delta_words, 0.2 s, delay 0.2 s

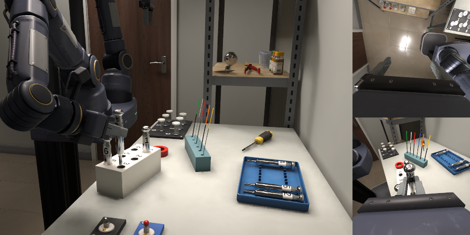R -134 202 659, 53 42 74, 81 0 -59, 18. L -150 -95 1663, 0 100 0, -13 0 -99, 110. Base. Camera 362, 0 25 97, 100 0 0

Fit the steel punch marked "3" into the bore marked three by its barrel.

R right 1 down 10 tipaway 0 close 18 L right 0 tipaway 0 B500500500
